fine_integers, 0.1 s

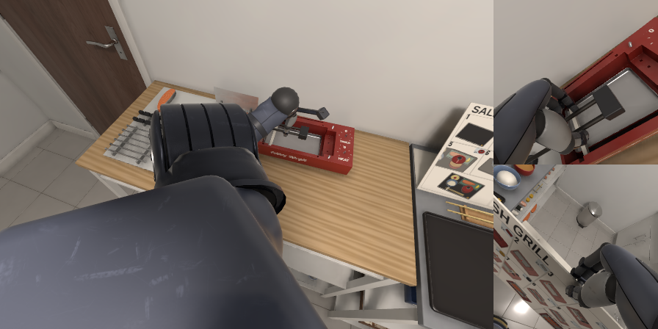R 417 -375 384, -16 14 -98, 73 -65 -21, 0, tips 15 39 125, 21 54 125, 5 50 126, -13 47 121, -27 50 109. L 370 539 121, 0 0 -100, -59 -81 1, 18, tips 15 -24 125, 15 -69 125, 6 -45 63, -10 -42 56, -22 -42 51. Base. Head 73 56. Camera 72 68 694, 17 53 -83, 95 -30 0
41693,-37457,38416,-26932,-12027,1303,0,1546,3907,12477,2138,5388,12512,478,5033,12636,-1319,4698,12140,-2748,4964,10867,37021,53860,12108,29840,-9658,-18,1817,1453,-2384,12458,1487,-6950,12515,634,-4453,6273,-990,-4206,5613,-2192,-4216,5082,0,0,0,12655,9780

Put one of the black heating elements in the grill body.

41664,-37478,38502,-26927,-12025,1303,1,1530,5317,11942,2023,4595,12206,404,4498,12366,-1284,4572,12080,-2747,4949,10861,42322,53637,12768,29850,-9680,26,303,1514,-3483,12250,1620,-5924,12283,634,-4455,6264,-1001,-4224,5604,-2132,-4133,5140,-4,5,1,12645,9777
